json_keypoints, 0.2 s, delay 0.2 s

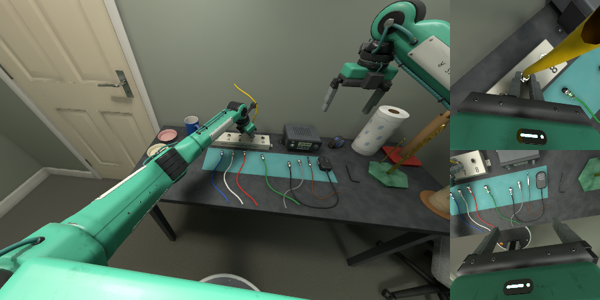R 621 -307 350, 0 0 -100, 0 -100 0, 110. L 820 -48 60, 31 -40 -86, -79 -62 1, 17. Camera 137 9 597, 71 9 -70, 12 -99 0
{"right": {"points": [621.2, -307.5, 469.6, 621.1, -242.4, 349.6, 621.0, -372.4, 349.6]}, "left": {"points": [783.5, -0.1, 164.0, 805.7, -59.5, 60.5, 834.8, -36.7, 60.3]}}

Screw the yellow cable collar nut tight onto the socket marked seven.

{"right": {"points": [621.4, -308.0, 469.3, 621.3, -243.0, 349.3, 621.2, -373.0, 349.3]}, "left": {"points": [807.4, 10.0, 163.6, 806.0, -52.7, 59.9, 838.6, -44.4, 59.9]}}
